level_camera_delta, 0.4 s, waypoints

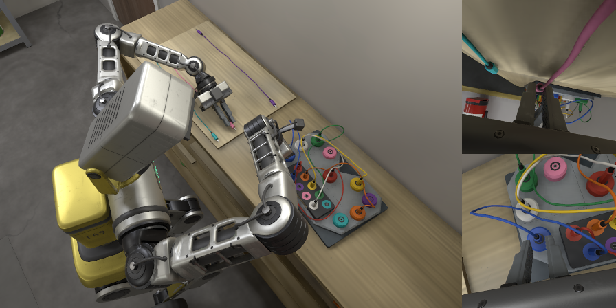R 155 853 522, 45 86 24, 46 0 -89, 20. L -16 890 659, 53 51 -68, 79 -1 61, 11. Base. Camera 928, -1 86 51, 100 1 0

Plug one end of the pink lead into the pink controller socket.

R529437463500499509500 L531459468527525489489 B500500500
